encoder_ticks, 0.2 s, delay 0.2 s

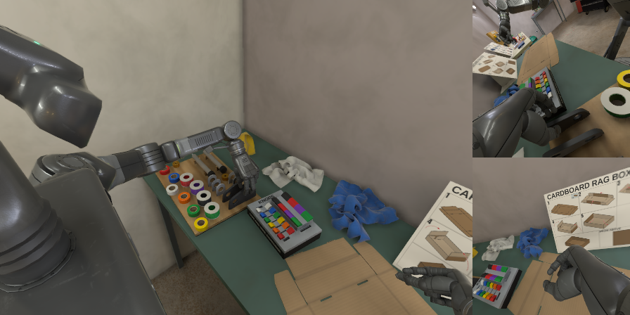R joints 30 45 -16 96 74 -68 49, 520 -236 209, -5 78 -62, 96 -14 -26, 3, tips 15 33 124, 16 60 125, 6 44 74, -10 40 66, -21 39 60. L joints 49 41 -41 65 92 -89 -83, 492 291 91, -1 0 -100, 6 100 0, 24, tips 15 -28 124, 24 -66 125, 6 -66 125, -10 -40 66, -21 -39 60. Torso joints 380. Base. Camera 71 -235 741, 48 64 -60, 79 -61 -3
2391,2556,1866,3137,2894,1277,2600,3,15,33,124,16,60,125,6,44,74,-10,40,66,-21,39,60,2602,2515,1587,2788,3091,1036,1101,24,15,-28,124,24,-66,125,6,-66,125,-10,-40,66,-21,-39,60,380,0,0,2048

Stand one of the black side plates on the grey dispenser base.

2391,2556,1866,3137,2894,1277,2600,3,15,33,124,16,60,125,6,44,74,-10,40,66,-21,39,59,2593,2507,1585,2771,3086,1047,1084,24,15,-27,124,24,-66,126,7,-66,125,-10,-40,66,-21,-39,60,380,0,0,2048
